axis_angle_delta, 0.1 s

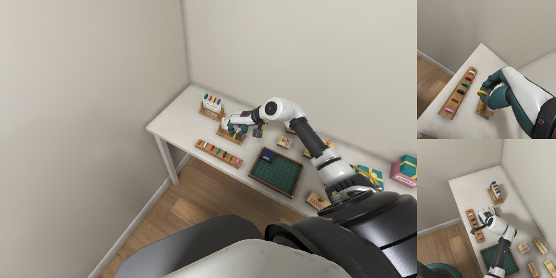R 453 -309 148, 5 4 -100, 80 60 7, 1, tips 15 38 124, 24 54 125, 6 54 125, -10 40 59, -21 40 53. Head -22 54. Camera 58 -33 756, 55 -22 -81, -37 -93 0

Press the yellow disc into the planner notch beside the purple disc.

position: 5.1 -2.9 0.6; rotation: 0.90 0.13 0.41 0.1; gripper: 0.1; thumb: 0.2 1.8 -0.7; index: -0.2 -0.9 -0.4; middle: -0.1 -0.9 -0.4; ring: 0.0 0.1 -0.2; little: 0.0 0.1 -0.1
